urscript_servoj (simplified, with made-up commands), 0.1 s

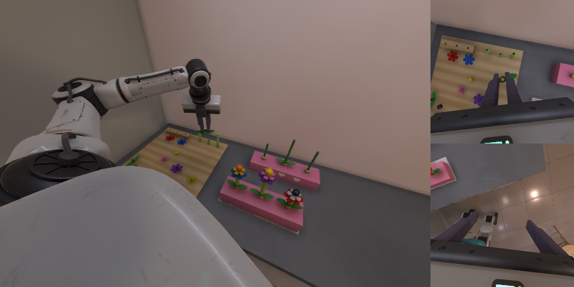R joints -29 130 54 112 128 -92 51, 366 -246 339, 0 0 -100, 0 -100 0, 128. L joints 61 86 -53 109 72 -90 68, 433 517 186, 24 25 -94, 72 -69 0, 16. Torso joints 391. Base. Head 51 40. Camera 124 66 551, 48 60 -64, 78 -63 0
right: servoj([-0.5061, 2.2724, 0.9504, 1.9541, 2.2406, -1.6022, 0.8855])
right: rq_move(0)
left: servoj([1.0565, 1.4970, -0.9248, 1.9064, 1.2529, -1.5774, 1.1817])
left: rq_move(223)
set_torso([0.391])
set_base([0.000, 0.000, 0.0000])
set_head([0.8913, 0.6929])

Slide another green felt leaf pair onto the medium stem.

right: servoj([-0.5071, 2.2714, 0.9498, 1.9550, 2.2399, -1.6007, 0.8854])
left: servoj([1.1901, 1.3489, -0.9901, 1.8915, 1.2239, -1.6718, 1.1915])
left: rq_move(226)
set_base([0.000, 0.000, -0.0002])
